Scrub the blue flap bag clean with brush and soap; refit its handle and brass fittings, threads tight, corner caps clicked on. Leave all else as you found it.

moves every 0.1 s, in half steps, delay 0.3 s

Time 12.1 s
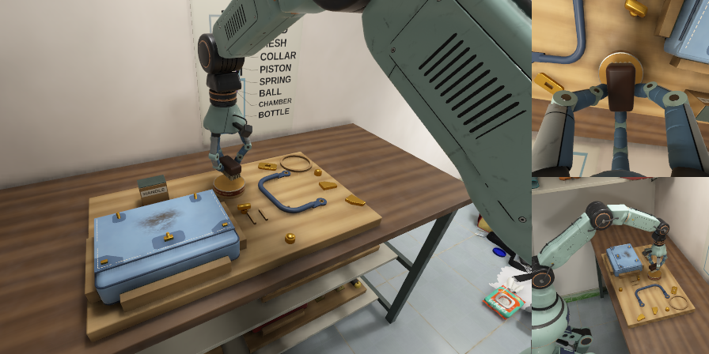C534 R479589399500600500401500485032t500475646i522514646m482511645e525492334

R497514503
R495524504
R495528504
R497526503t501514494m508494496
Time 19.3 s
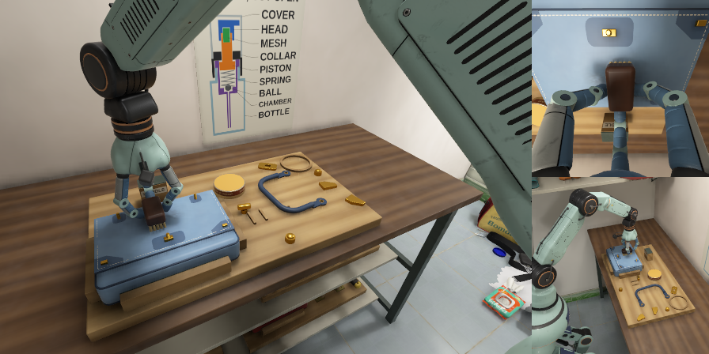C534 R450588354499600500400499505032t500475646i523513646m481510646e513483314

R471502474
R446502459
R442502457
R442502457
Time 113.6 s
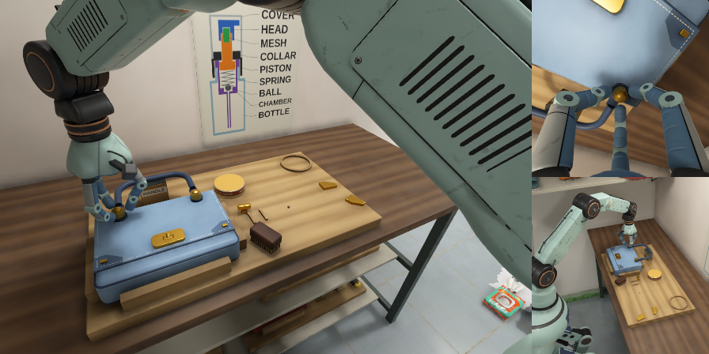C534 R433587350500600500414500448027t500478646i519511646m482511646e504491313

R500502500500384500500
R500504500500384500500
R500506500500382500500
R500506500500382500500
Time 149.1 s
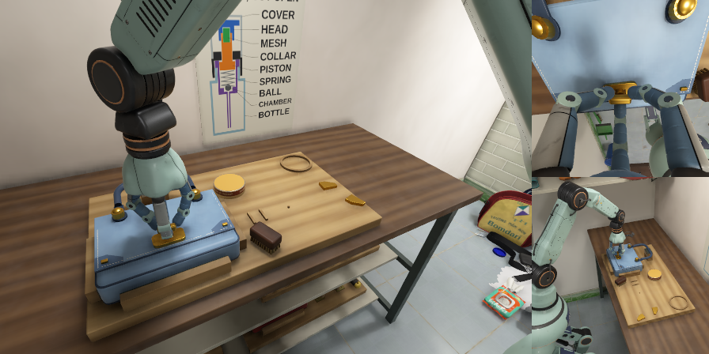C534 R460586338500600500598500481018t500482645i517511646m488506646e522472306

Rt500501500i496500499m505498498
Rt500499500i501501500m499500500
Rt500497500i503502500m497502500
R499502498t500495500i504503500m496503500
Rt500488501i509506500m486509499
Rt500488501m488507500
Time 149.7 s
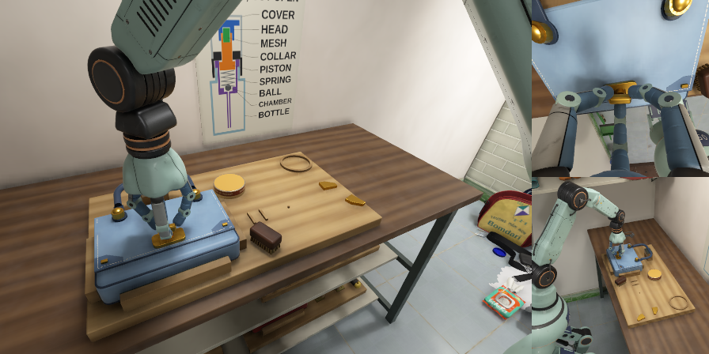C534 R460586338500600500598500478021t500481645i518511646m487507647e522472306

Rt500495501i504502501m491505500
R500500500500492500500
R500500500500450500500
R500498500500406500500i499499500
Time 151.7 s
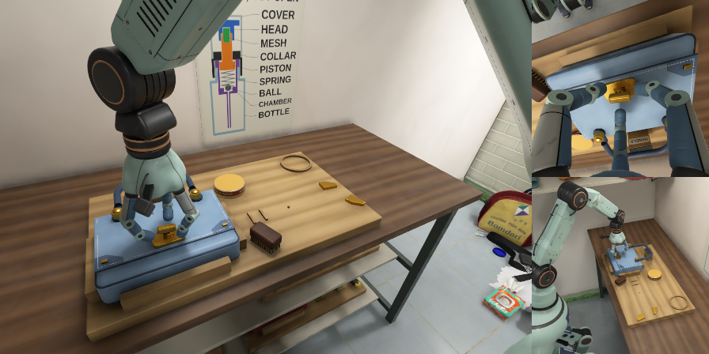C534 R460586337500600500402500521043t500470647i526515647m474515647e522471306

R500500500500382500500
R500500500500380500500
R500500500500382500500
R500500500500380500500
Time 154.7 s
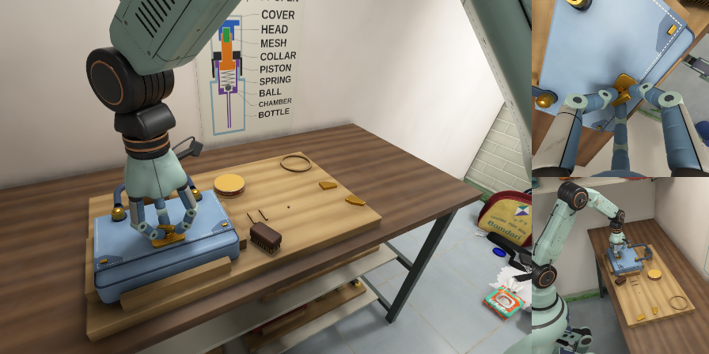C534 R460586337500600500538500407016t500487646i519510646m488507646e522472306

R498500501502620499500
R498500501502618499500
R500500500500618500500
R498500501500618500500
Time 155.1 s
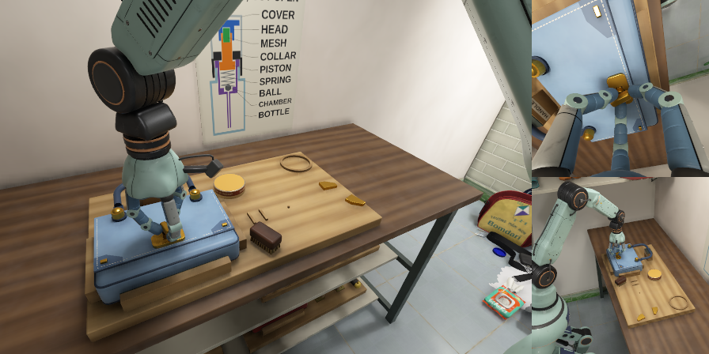C534 R460586337500600500453500412016t500488646i519510646m488508646e522472306

R498500501500618500500
R498500501500618500500i484494493m513490492
R500500503500620500500
R500500503500620500500
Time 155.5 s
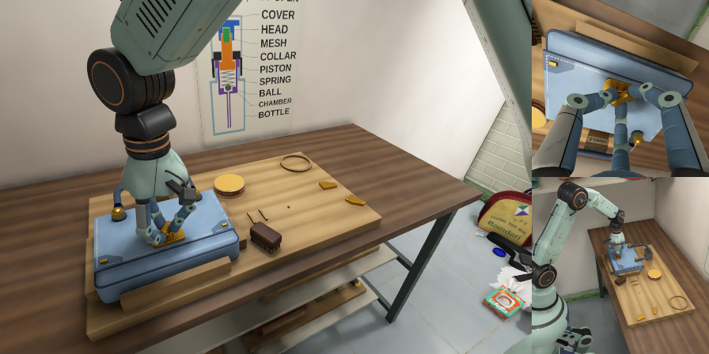C534 R460586337500600500402500481015t500488646i519510646m489508646e522472306

R500500503502616499500
R501500502502618499500
R501500502500620500500
R501500502500620500500
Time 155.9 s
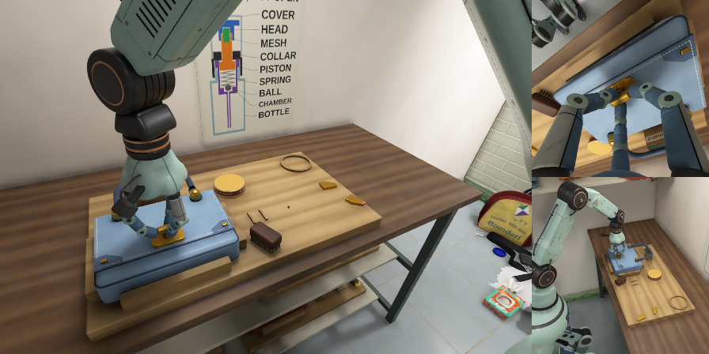C534 R460586337500600500423500564015t500488646i519510646m488507646e522472306

R501500502500618500500
R500500500500618500500
R500500500500618500500
R500500500500620500500
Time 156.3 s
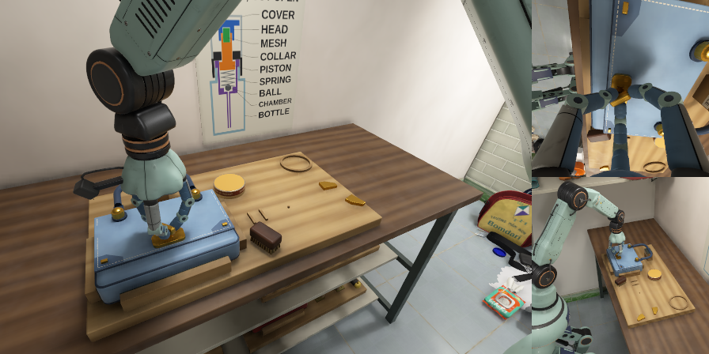C534 R460586337500600500502500600015t500488646i518510646m488507646e522472306

R500500500502616499500
R502500499502618499500
R502500499500618500500
R500500500500610500500
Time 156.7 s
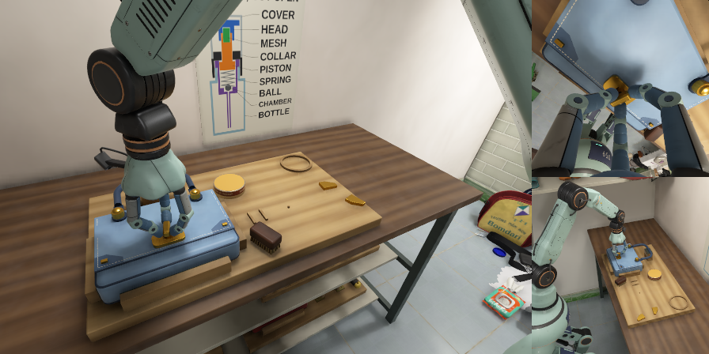C534 R460587337500600500579500562015t500488646i518510646m488507646e522472306

R500500500500568500500
R500500500500524500500
Rt500509495i488495494m511491493
Rt500507496i490497496m509492494
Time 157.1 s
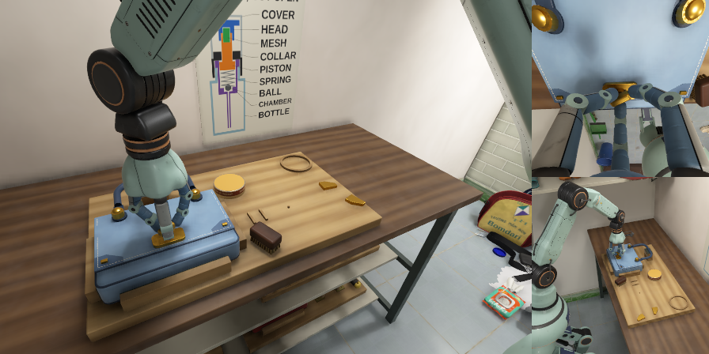C534 R460587337500600500599500485015t500488646i518510646m488507646e522472306

Rt500506497i492497497m507494496
Rt500502499i497499499m503498499
Rt500499500i501500500m500501500
Rt500497500i503501500m498502500
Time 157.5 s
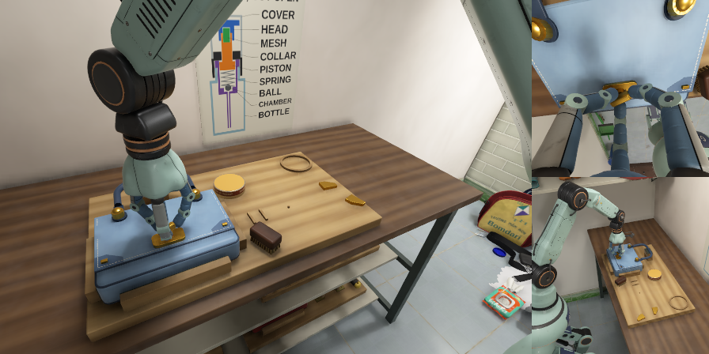C534 R460587337500600500598500480016t500487646i518511646m487507647e522472306

Rt500495500i504502500m496502500
Rt500483500i512507500m486508499
Rt500485500i510505500m488507499
Rt500490500i504502500m491505500
Ri498499500m497502500
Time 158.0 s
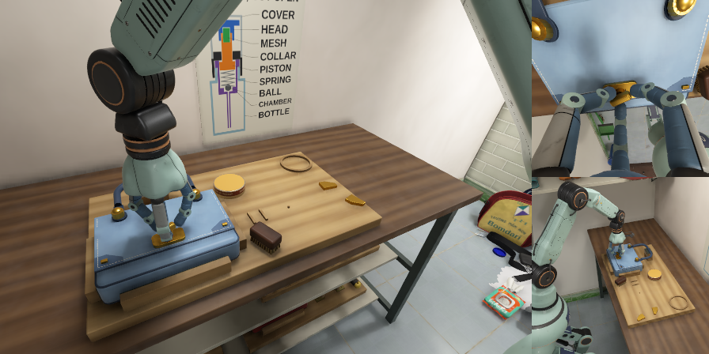C534 R460587337500600500598500481024t500483646i521512646m485509647e522472306

hold
R500500500500492500500
R500500500500450500500
R500500500500408500500
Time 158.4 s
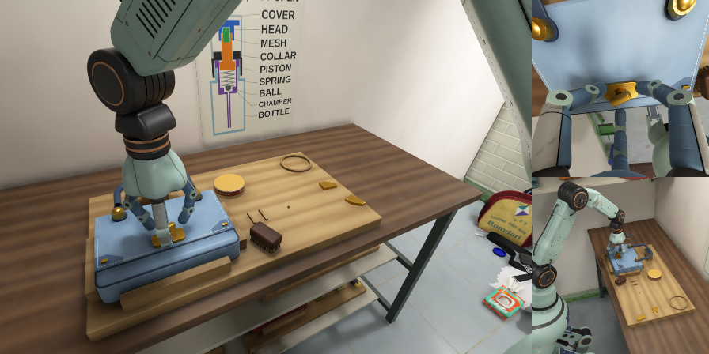C534 R460587337500600500598500481044t500470646i527516647m474515646e522472306

R500500500500388500500
R500498500500384500500
R500498500500384500500
R500498500498382501500
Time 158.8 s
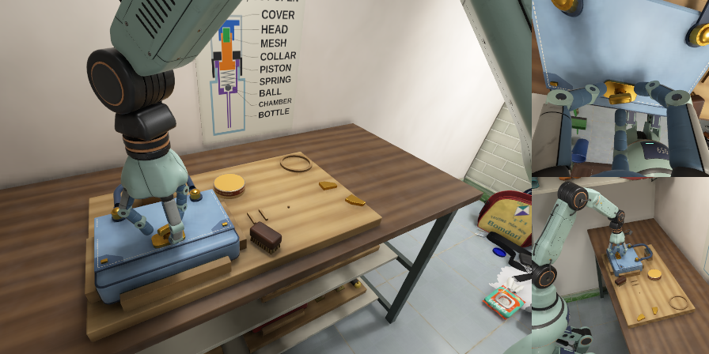C534 R460587337500600500596500527043t500470646i526515647m474515646e522472306

R500500500498384501500
R500500500500384500500
R500500500500382500500
R500500500500384500500
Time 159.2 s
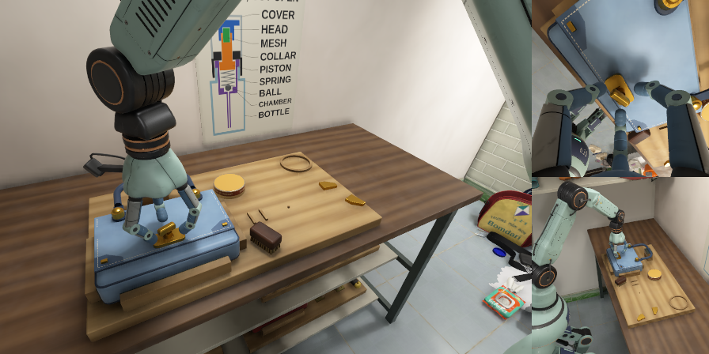C534 R460586337500600500542500591043t500470646i526515647m474515646e522472306

R500500500500382500500
R500500500500384500500
R500500500500386500500
R500500500500384500500
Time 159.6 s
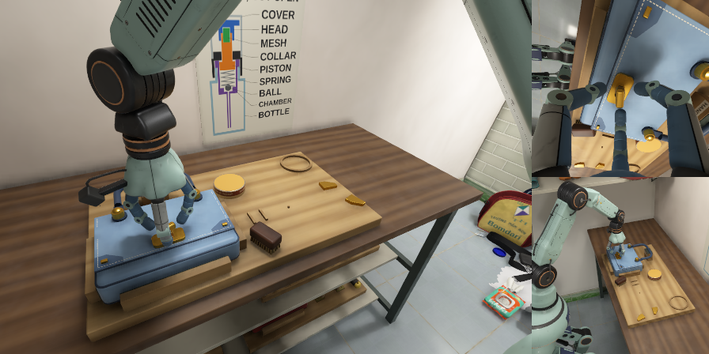C534 R460586337500600500456500590043t500470646i526515647m474515646e522472306

R500500500499382498500
R500500500499384498500
R500500500498382501500
R500500500498384501500
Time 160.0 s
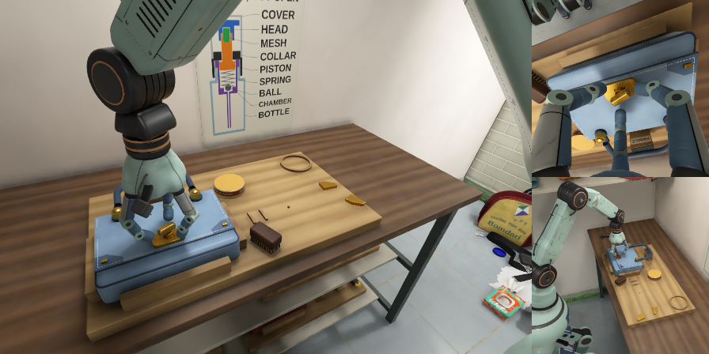C534 R460586337500600500403500525043t500470646i526515647m474515646e522471306

R500500500500384500500
R500500500500382500500
R500500500500384500500
R500500500500384500500
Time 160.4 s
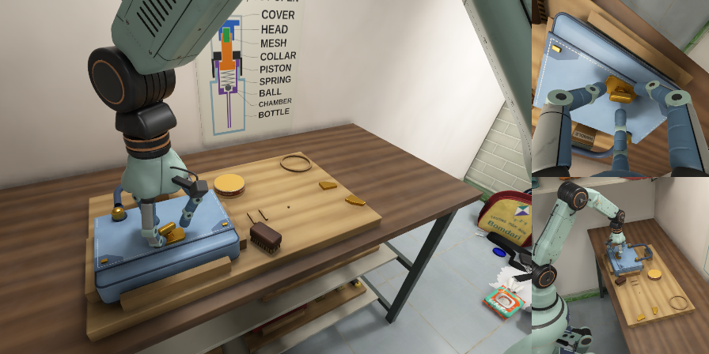C534 R460586337500600500419500442043t500470646i526515647m474515646e522472306

R499500498500384500500
R500500500498390501500t500505500i496497500m504498500
R500500500498432501500
R500500500500476500500i496497500m504498500
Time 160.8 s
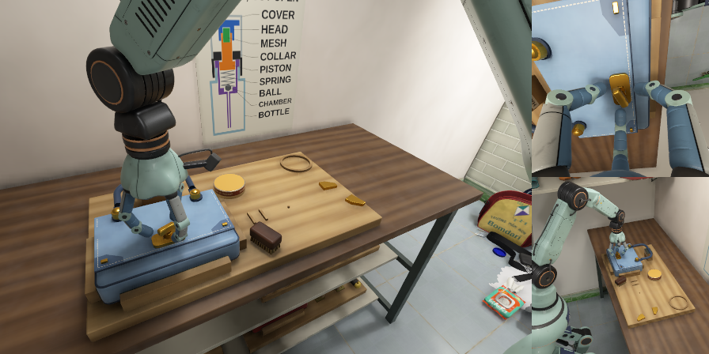C534 R460586337500600500493500400043t500470646i526515647m474515646e522472306

Rt500505500i496498500m504498500
Ri496498500m504497500
Rt500505500i496498500
Rt500505500i496498500m504497500
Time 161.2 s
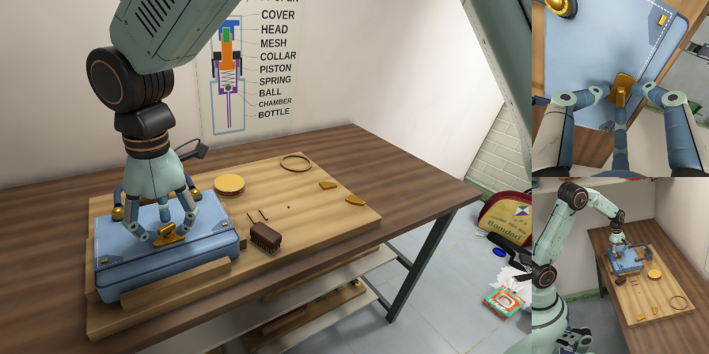C534 R460586337500600500534500406034t500475646i522512647m478513646e522472306

Rt500505500i496498500m499500500
Rt500505500i496498500m499500500
Rt500505500i496498500
Rt500505500i496497500
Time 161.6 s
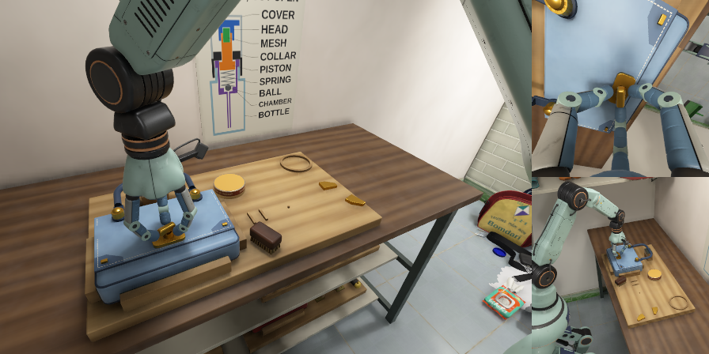C534 R460586337500600500533500406025t500481646i518510647m481511647e522472306

Rt500505500i496497500
Rt500501500i499499500m501500500
Rt500506496i492495495m509495496
Rt500512493i485491490m516491492
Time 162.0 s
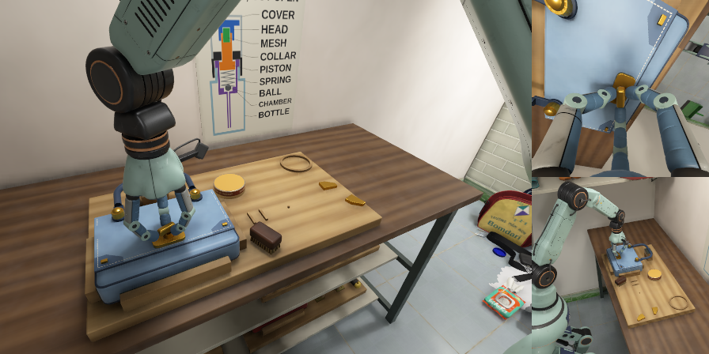C534 R460586337500600500533500406019t500486647i514508647m480512647e522472306

Rt500516490i480488486m521488488
R500500500500508500500t500515492m519489490
R501500502500548500500i482489488
R501502502500590500500
R500502500500610500500
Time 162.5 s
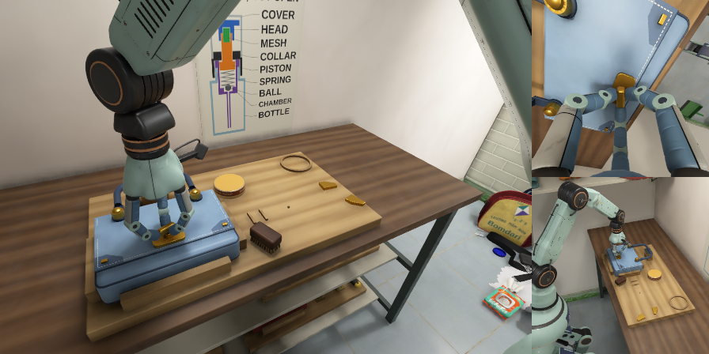C534 R460587337500600500533500405015t500488646i512507646m482510646e522472306

R500504500502614499500
R500504500502614499500
R502504499500614500500
R502504499500616500500
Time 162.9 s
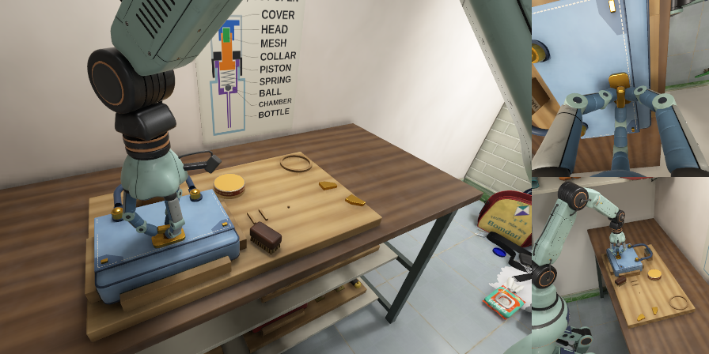C534 R460587337500600500468500405014t500488646i512507646m483510646e522472306

R500504500500614500500
R499504498500612500500
R499504498499614498500
R499504498499614498500
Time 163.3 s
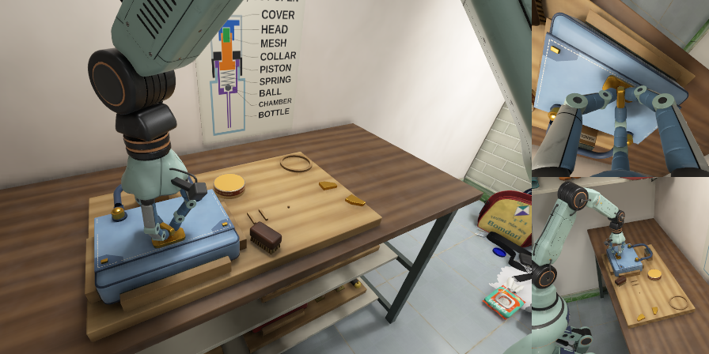C534 R460587337500600500407500463014t500488646i512507646m483510646e522472306

R499504498500616500500
R499504498500614500500i483488488m517489490
R499504498500614500500
R497504500500614500500
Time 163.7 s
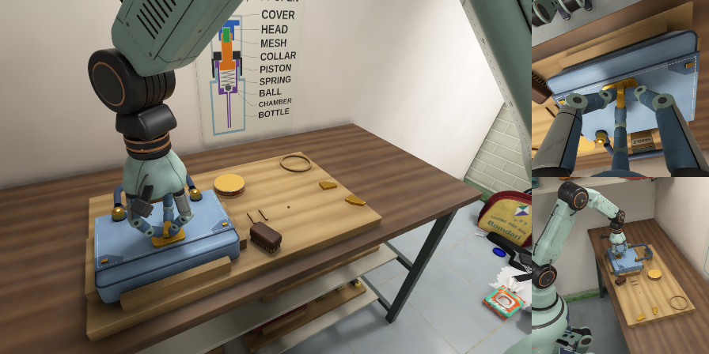C534 R461587337500600500411500545014t500488646i512507646m483510646e522472306

R497504500500616500500
R497504500500614500500
R497504500500612500500
R497504500502614499500
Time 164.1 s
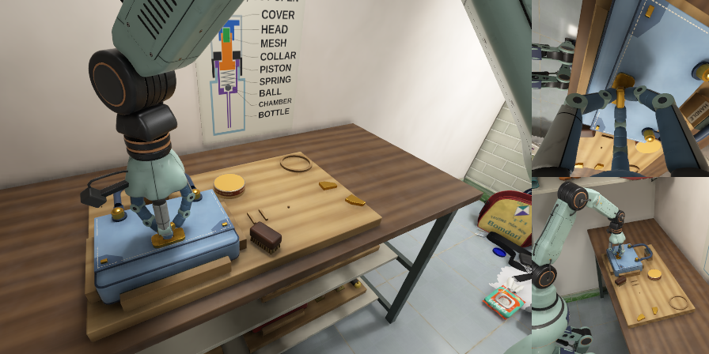C534 R461587337500600500476500597014t500488646i512506645m483510645e522472306

R497504500502608499500
R497500503500566500500
R497498503500526500500
R497498503500528500500
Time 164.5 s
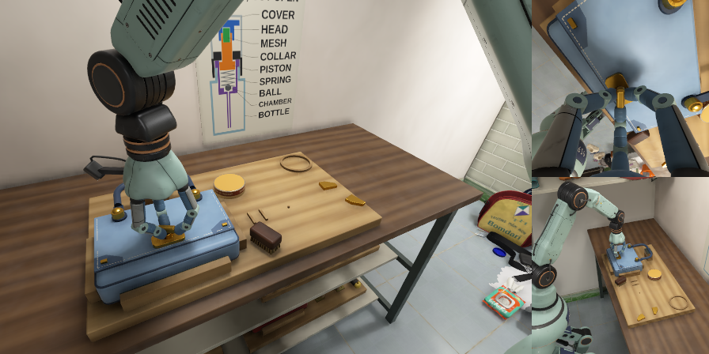C534 R461587337500600500558500582014t500488646i512506645m483510645e522472306

R497498503500548500500
R497498503501558502500i483488489m516488491
R497500503501556502500
R497498503500536500500m514485491
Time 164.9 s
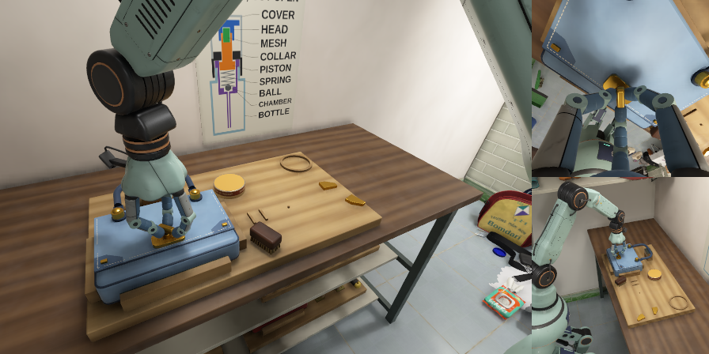C534 R461587337500600500581500559014t500488646i512506645m483511645e522472306

hold
R498500504t501515492i481490488m512484491
hold
Rt501512494i485493492m509488494
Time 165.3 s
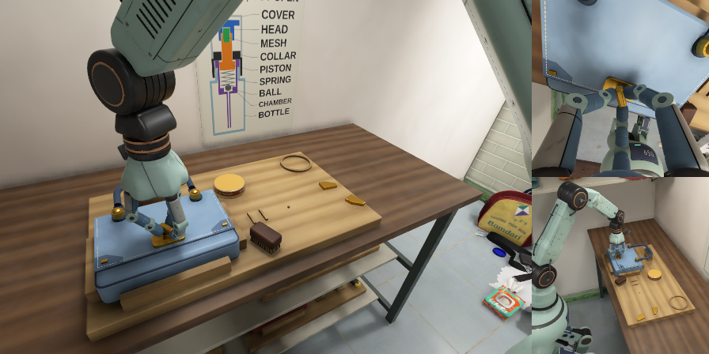C534 R461587337500600499595500530015t500487646i513505646m485512645e522472306

Rt500504498i495497497m504496498
Rt500499500i501500500m500501500
Rt500497500i503501500m498502500
Rt500495500i505502500m497503500
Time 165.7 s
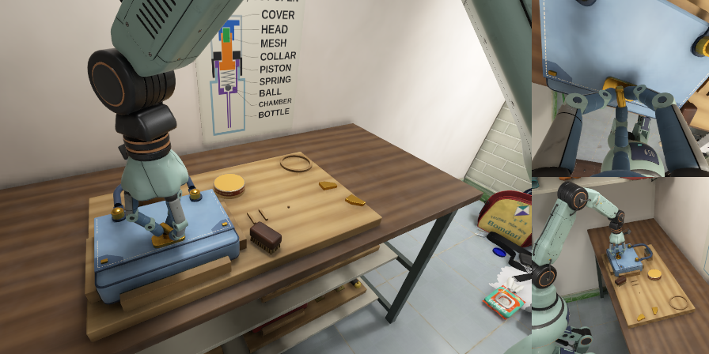C534 R461587337500600500595500530015t500487646i513506646m484511646e522472306

Rt500484500i513508500m488506500
R498500501t500482500m486506500
Rt500489500i508506500m491503500
Rt500498500m499498500
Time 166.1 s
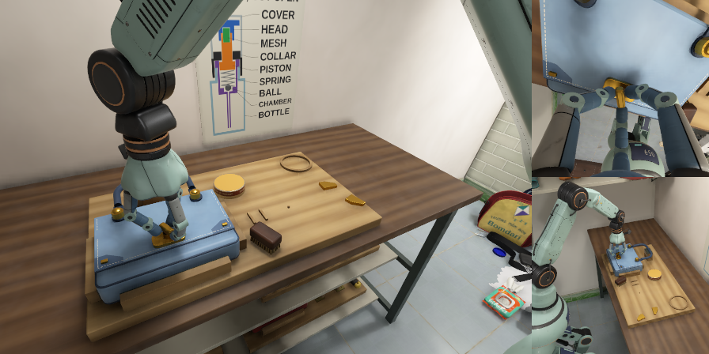C534 R460587337500600500595500530023t500483646i516507646m481514646e522472306

Rm504497500
hold
hold
R500500500500494500500
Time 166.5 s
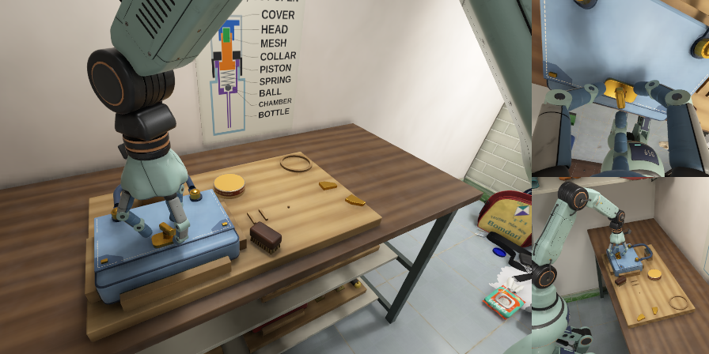C534 R460587337500600500595500530046t500469646i526514646m471517646e522472306

R500500500500458500500
R500498500500420500500
R500498500500404500500
R500498500500400500500
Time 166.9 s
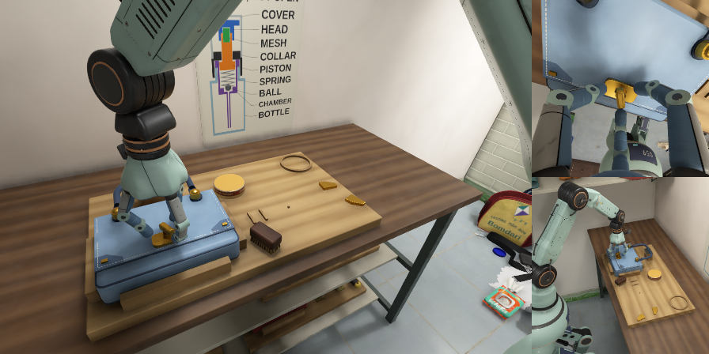C534 R460587337500600500593500536043t500471646i526514646m474515646e522472306

R500500500500398500500
R500500500498400501500
R500500500498400501500
R501498502500400500500
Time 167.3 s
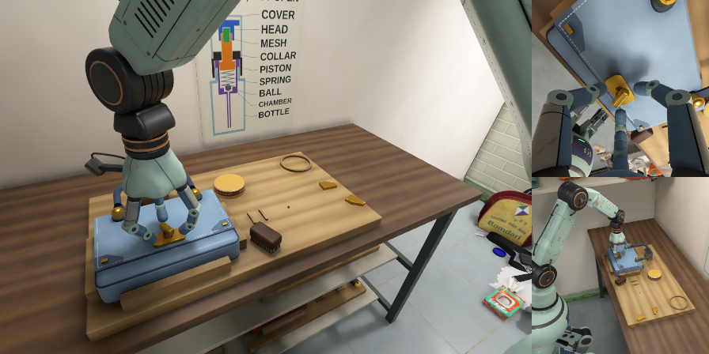C534 R460586337500600500547500588043t500471646i526514646m474515646e522472306

R500500500500400500500
R498500501500400500500
R498500501500400500500
R500500500498406501500t500505500i496499500m503498500
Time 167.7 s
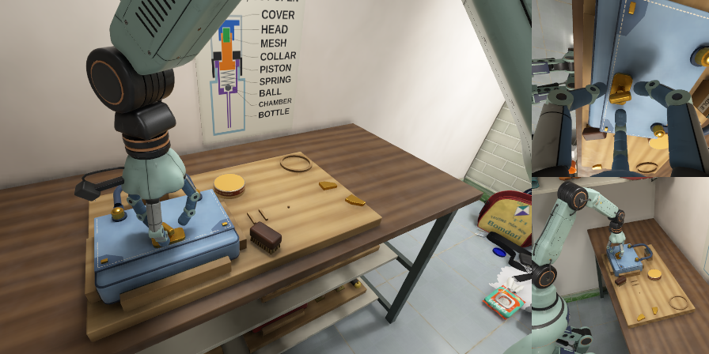C534 R460586337500600500474500597043t500471646i526514646m474515646e522472306

R502500499498442501500
R500500500500480500500
Rt500505500i497498500m503498500
Ri497498500m503498500
